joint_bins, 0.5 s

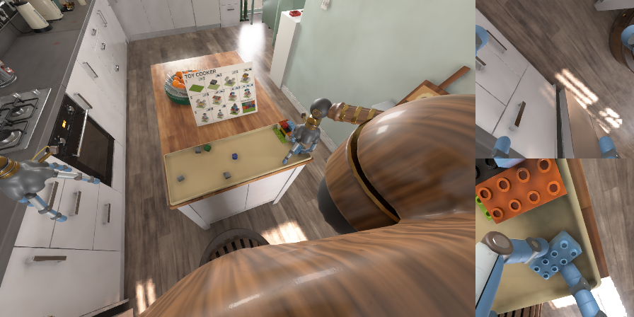R joints 98 84 -113 118 -107 73 4, 429 -562 31, 0 0 -100, -94 -34 0, 28, tips 0 -24 179, 135 0 166, 0 23 179, -136 0 165. L joints 75 106 -112 110 99 -64 119, 579 503 163, 0 0 -100, 0 -100 0, 195, tips 0 110 179, 110 0 179, 0 -110 179, -110 0 179. Torso joints 436. Camera 97 -29 765, 48 -22 -85, -42 -91 0

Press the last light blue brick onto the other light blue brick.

128 136 136 132 138 132 123 13 128 149 115 121 128 132 128 99 107 135 128 132 128 128 128 128 128 128 128 255 128 128 128 128 128 128 128 128 128 128 128 128 128
